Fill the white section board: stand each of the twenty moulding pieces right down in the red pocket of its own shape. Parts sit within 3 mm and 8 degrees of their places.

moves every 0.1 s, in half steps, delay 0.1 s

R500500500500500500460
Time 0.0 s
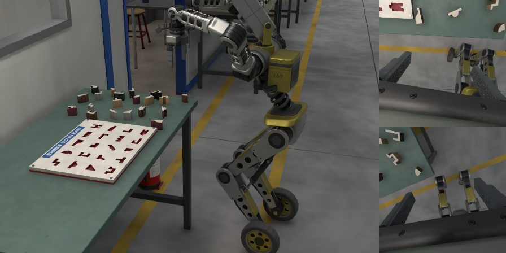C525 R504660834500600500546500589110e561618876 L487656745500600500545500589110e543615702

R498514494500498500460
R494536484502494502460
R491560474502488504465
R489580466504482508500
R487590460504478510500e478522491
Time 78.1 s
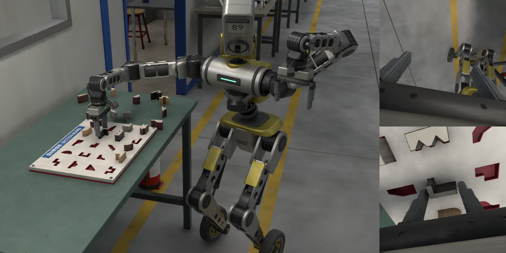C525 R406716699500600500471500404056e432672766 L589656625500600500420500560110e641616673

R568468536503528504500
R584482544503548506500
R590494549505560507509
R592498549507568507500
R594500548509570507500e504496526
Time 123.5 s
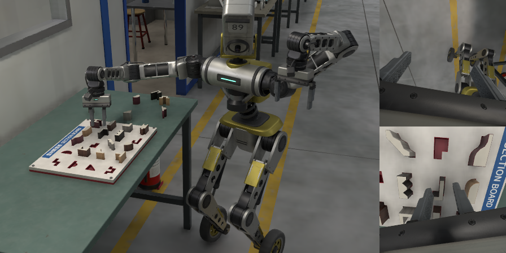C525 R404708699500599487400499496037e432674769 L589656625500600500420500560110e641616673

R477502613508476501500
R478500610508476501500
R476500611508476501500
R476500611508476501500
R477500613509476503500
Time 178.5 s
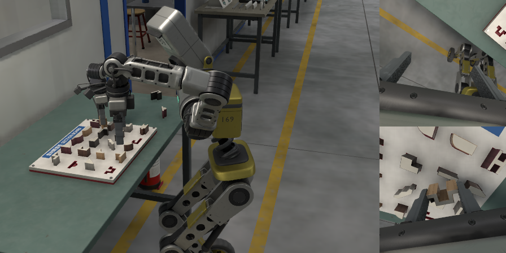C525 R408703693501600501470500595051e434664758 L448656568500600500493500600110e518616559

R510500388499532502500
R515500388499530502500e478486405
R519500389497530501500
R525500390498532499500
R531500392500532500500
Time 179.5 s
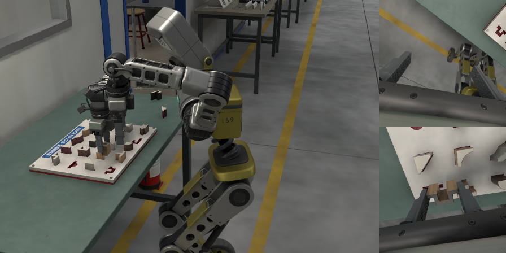C525 R421704635500600501525499597051e429661705 L448656568500600500493500600110e518616559

R512550474e505520482
R505548492
R500538500
R499528502
R499522502
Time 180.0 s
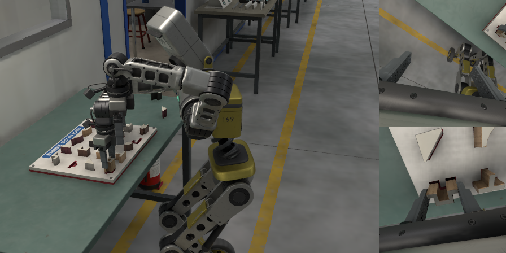C525 R425716627501600500528500596051e430666699 L448656568500600500493500600110e518616559

R500518500
R500510500
R500504500
hold
hold
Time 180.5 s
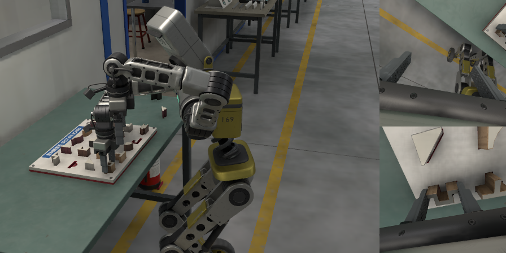C525 R424719627501600500528500596051e430668699 L448656568500600500493500600110e518616559

R500502500500500500510
R500502500500500500509
hold
hold
R500486500
R500462500
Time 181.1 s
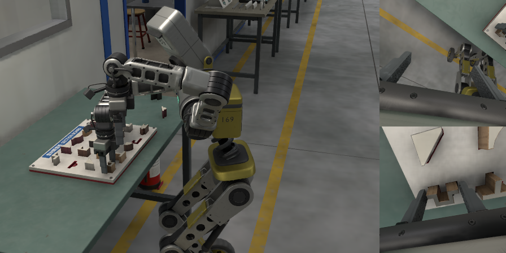C525 R424719627501600500528500596060e430668699 L448656568500600500493500600110e518616559

R494448517502498501500
R479452548501492503500
R467468574501484503500
R462484589501474506500e483490586
R465494596501468506474e487490594
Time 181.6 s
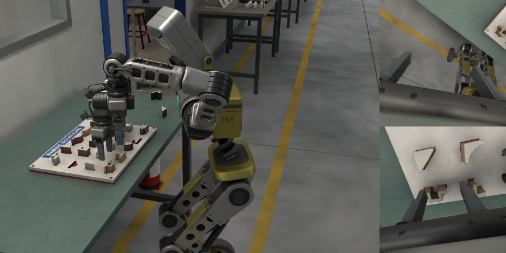C525 R421709636499600500523500597060e428664707 L448656568500600500493500600110e518616559

R467498600502464508500
R473500601502464508500
R479498600500464507500
R485500602500464507500
R489500602500464507500
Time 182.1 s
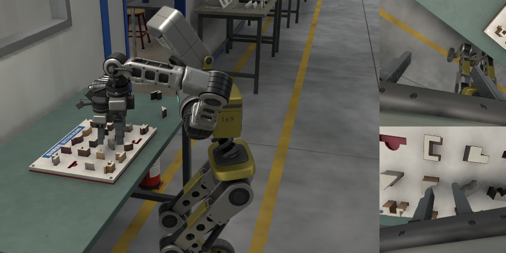C525 R413708663492600499491500600034e427663734 L448656568500600500493500600110e518616559

R496500602500462507500
R501500603497462508500
R506500601497464508500e555504604
R512500600498464506500e566502604
R518500597497464505500
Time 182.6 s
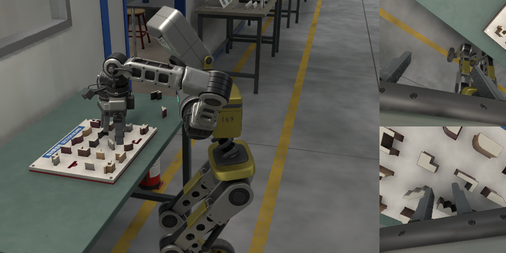C525 R412708690485599493458500591034e437666763 L448656568500600500493500600110e518616559

R525500599496464507500
R530500598496462507500
R535500594496462507500
R541500592495464504500
R547500590495464504500
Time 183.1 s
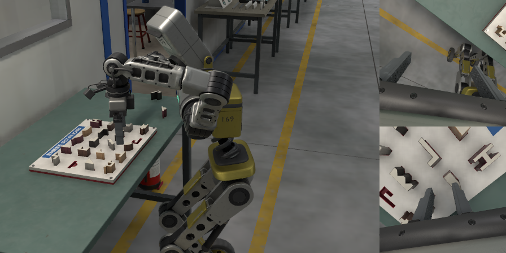C525 R420708718483597482427500569034e469667791 L448656568500600500493500600110e518616559

R554500587494462506500
R559500583493462503500
R565498580493462503500
R570498576493462503500e627492505
R575500572493464503500
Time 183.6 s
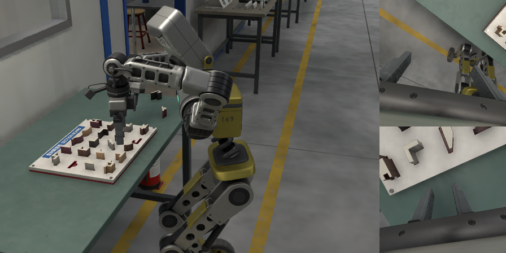C525 R434708739487595472410500543034e497665798 L448656568500600500493500600110e518616559

R579500565493464503500
R585502559492462502500
R590502553493462500500
R586506543493462500500e582510469
R578510531493464500500
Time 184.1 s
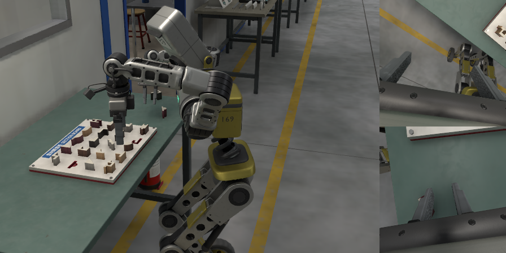C525 R458708757497592461400500508034e532665791 L448656568500600500493500600110e518616559

R560514522494470498500
R539518513497480498500
R520516506498488499500
hold
hold
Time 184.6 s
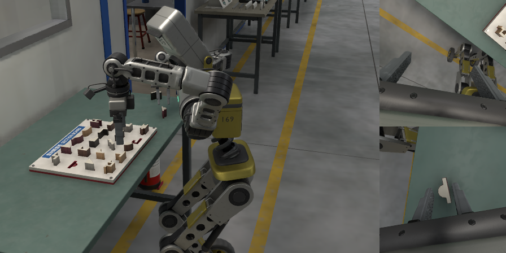C525 R469712761505590458401500488034e539665788 L448656568500600500493500600110e518616559

R500500500
hold
R500508500
R499520502
R499528502
R500532500
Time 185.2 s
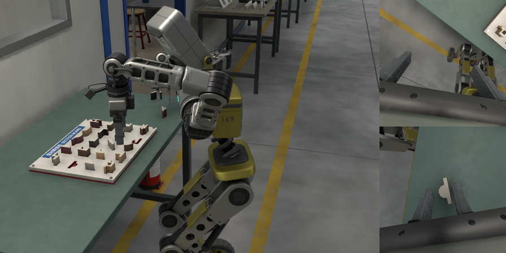C525 R470714761505590458401500488034e539665788 L448656568500600500493500600110e518616559

R500532500
R500526500
R500516500
hold
hold
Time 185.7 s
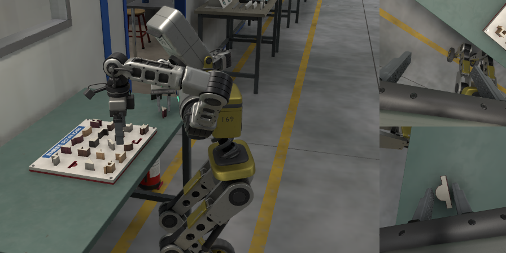C525 R470721761505590458401500488034e538665788 L448656568500600500493500600110e518616559

R500500500502500501466
hold
R500500500500500500500
hold
R500498500
R500490500
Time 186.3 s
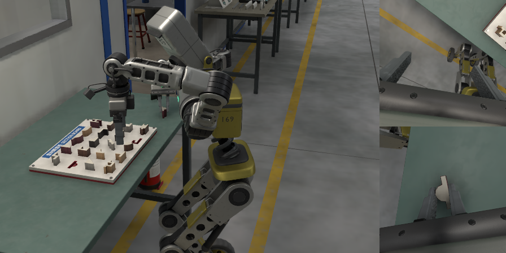C525 R470721761505591458401500488022e539665788 L448656568500600500493500600110e518616559

R500478500
R500462500e498506499
R500450500
R500446500
R500452500
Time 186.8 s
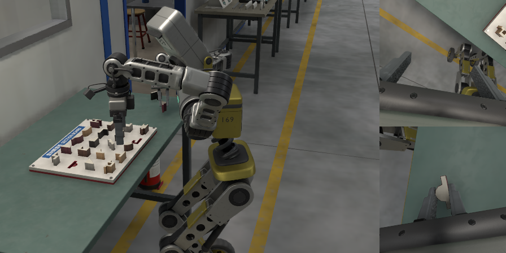C525 R470712761505591458401500488022e539666787 L448656568500600500493500600110e518616559

R500470500
hold
hold
hold
hold
R478488490500502500500
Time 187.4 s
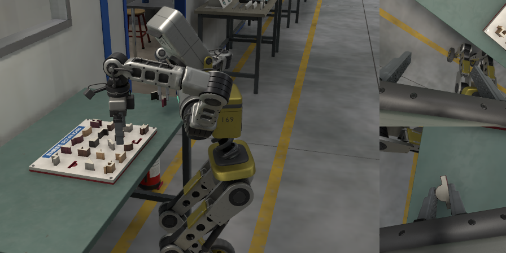C525 R470707761505591458401500488022e538665788 L448656568500600500493500600110e518616559

R451478480500504500500
R424480466500506500500
R409488453500506500500
R402496445500508500500
R404500439499510502500
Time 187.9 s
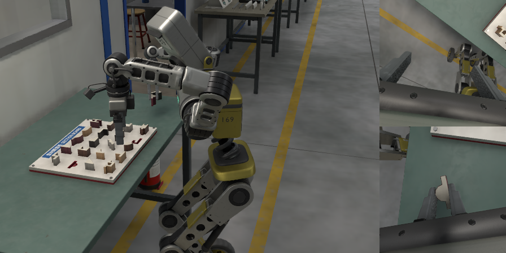C525 R455703754504591458400500491022e522664795 L448656568500600500493500600110e518616559

R407500433499510502500
R410498428499510502500
R413500425500510500500
R418500421502510501500
R422500417501510503500e389506474
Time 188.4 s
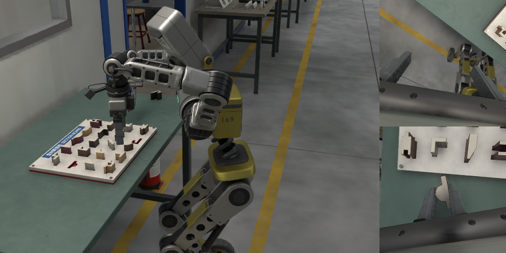C525 R431703736501591458400501500022e490666797 L448656568500600500493500600110e518616559

R426500415499510502500e396500466
R431500411499508502500e398500459
R435500409500508500500e403500452
R439498406500510500500
R443498404499510502500
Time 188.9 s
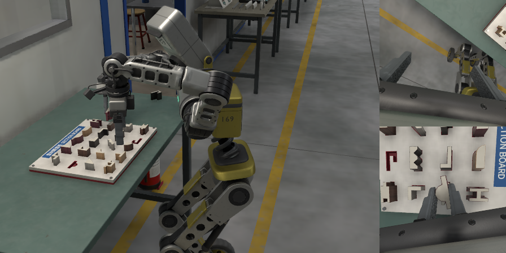C525 R411703713497591458400501508022e462667787 L448656568500600500493500600110e518616559

R448500400501510503500
R452500398499510502500
R457500396500510500500
R463500395500508500500e439488413
R466500393499508502500e446486411
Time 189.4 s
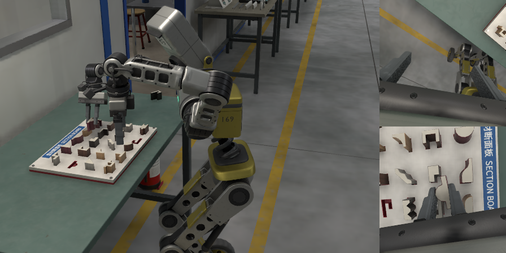C525 R398703686493591458401501517022e440667768 L448656568500600500493500600110e518616559

R472500392499510502500e454486409
R477502391499510502500
R480500390499510502500
R485504390499508502500
R491510395500506500500
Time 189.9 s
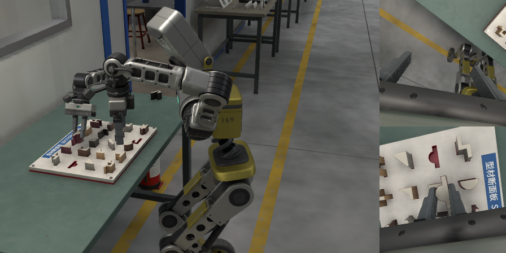C525 R391703656490591459403500525022e428664743 L448656568500600500493500600110e518616559

R496528417500504500500
R499542442
R498550473
R498548492e500520496
R500538500e501512506
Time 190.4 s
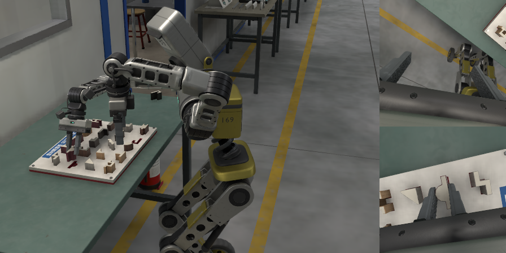C525 R389711637488591460404500528022e426667725 L448656568500600500493500600110e518616559

R502528501
R502522501
R499518502
R499512502
hold
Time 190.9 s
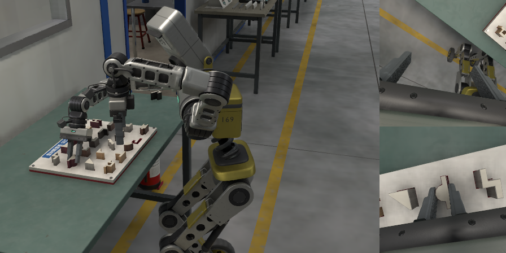C525 R389719637488591459404500528022e426671725 L448656568500600500493500600110e518616559

hold
R500502500500502500510
hold
R500502500500500500500
hold
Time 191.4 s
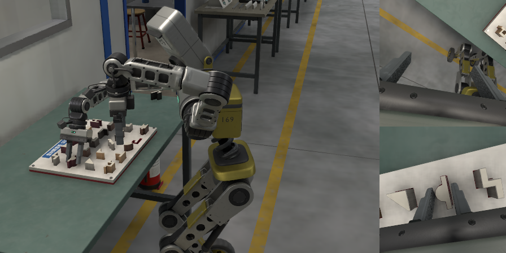C525 R389719637488591459404500529032e426671725 L448656568500600500493500600110e518616559

R500486500
R500460500
R506446516
R515448547503496499500
R520464580503492499500
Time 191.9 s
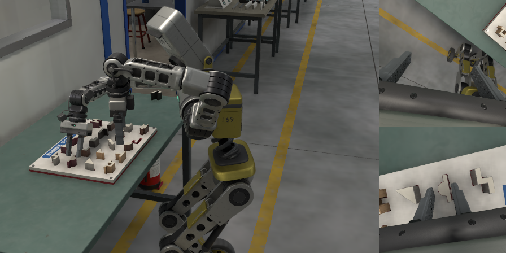C525 R390711639488591459404500528032e426668726 L448656568500600500493500600110e518616559

R527480598506488499500e514490590
R531494608507486497529e523492598
R533498609507484497500
R533502611508482498500
R536502611508482498500
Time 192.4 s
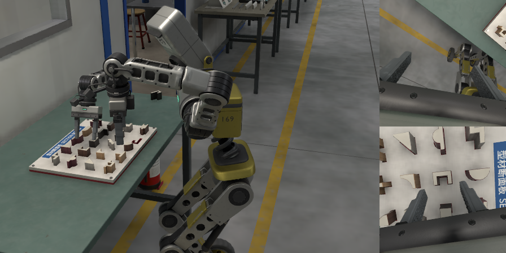C525 R398707666493593463401499517061e431665749 L448656568500600500493500600110e518616559

R536502611508482498500
R536502611508482498500
R537504609508482498500e557498574
R537502609508482498500e560496569
R537500609510482499500e563498564
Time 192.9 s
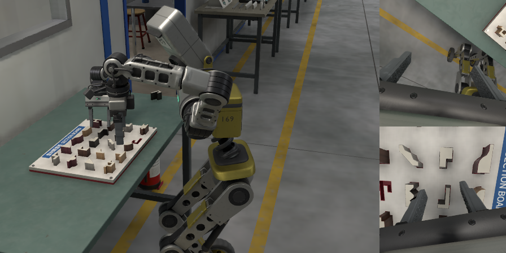C525 R407708696499595469400499501061e443666772 L448656568500600500493500600110e518616559

R537502609510482499500e568498560
R538502607508484498500
R540502609507484500500
R540502609509482501500
R541500607509482501500
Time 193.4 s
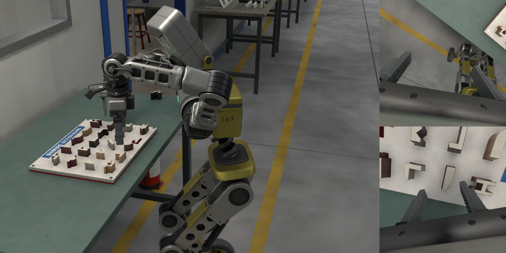C525 R417708725503597476401499485061e463666788 L448656568500600500493500600110e518616559

R541500607509484501500
R541500607509484501500
R541500607509482501500
R542502605506482502500
R542502605506482502500
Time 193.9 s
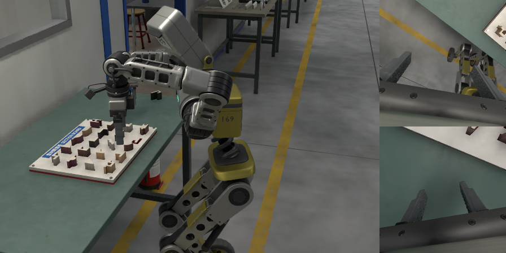C525 R428708753505599484405500469061e486666797 L448656568500600500493500600110e518616559

R544500606508482503500
R542500605509484504500e572502503
R545500605508484503500e568508501
R544500606508482503500
R545500605508482503500
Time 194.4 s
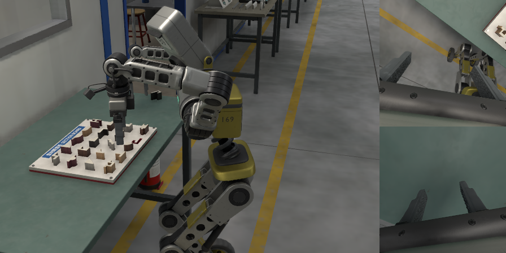C525 R440708782504599491411499455061e506666798 L448656568500600500493500600110e518616559

R543502604508482503500
R545502605507482504500
R543506596507484504500
R538510586507484504500e533506493
R527514565507486504500
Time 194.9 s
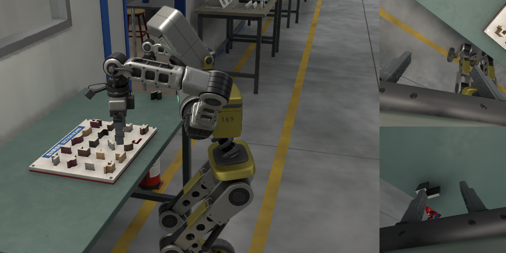C525 R452709809501600497419500442061e520665795 L448656568500600500493500600110e518616559

R518518542505490503500
R510516521
hold
R499502502
hold
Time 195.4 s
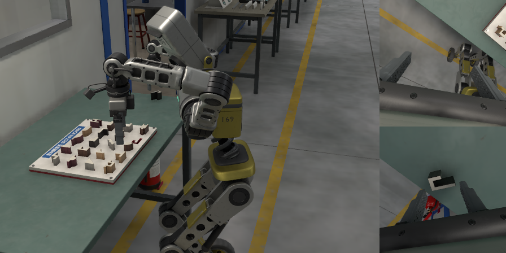C525 R455712817500600500422500437061e524666794 L448656568500600500493500600110e518616559

hold
R498512499500498500500
R498526499
R500534500
R500532500
R500526500
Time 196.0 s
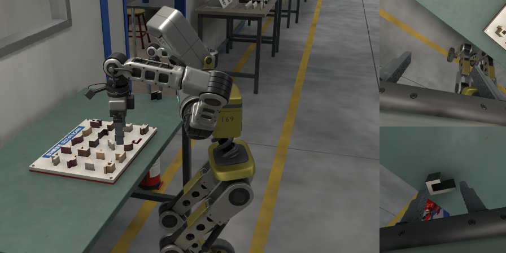C525 R455718817500600500423500436061e524666794 L448656568500600500493500600110e518616559

R500520500
R500512500
hold
hold
R500498500500500500460
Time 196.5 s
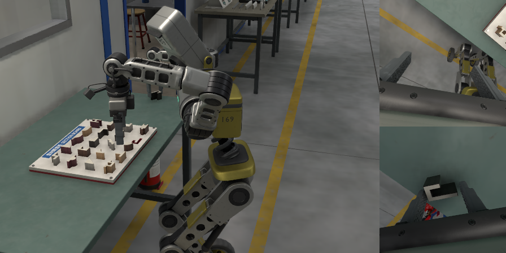C525 R455721817500600500423500436061e524666794 L448656568500600500493500600110e518616559

R500498500500500500460
R500500500500500500460
R500500500500500500490
R500498500500500500490
R500490500500500500490
R500480500
R500462500
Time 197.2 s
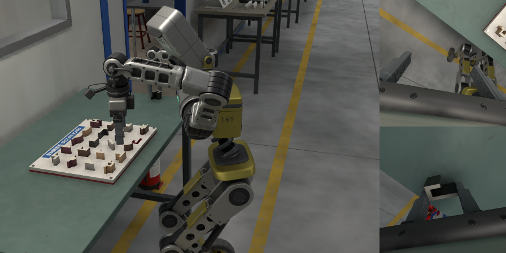C525 R455720817500600500423500436049e524666794 L448656568500600500493500600110e518616559

R500448500
R500446500e493504503
R500454500
R500472500
hold
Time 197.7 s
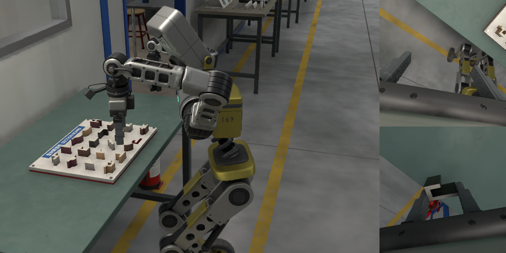C525 R455707817500600500423500436049e523666795 L448656568500600500493500600110e518616559

hold
R500500500
R497498498500502500500
R483488486500508500500
R464478470500518500500
R445480448500532500500
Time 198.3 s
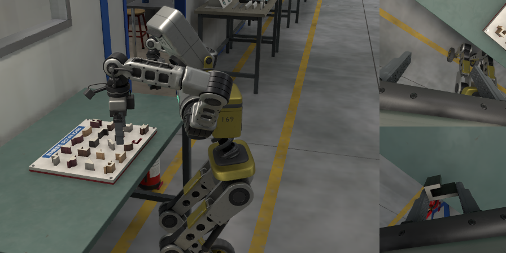C525 R454706816500600500421500438049e521666795 L448656568500600500493500600110e518616559

R430488431500544500500
R428494420500552500500
R431498415500556500500
R436500411500558500500
R442500408500558500500
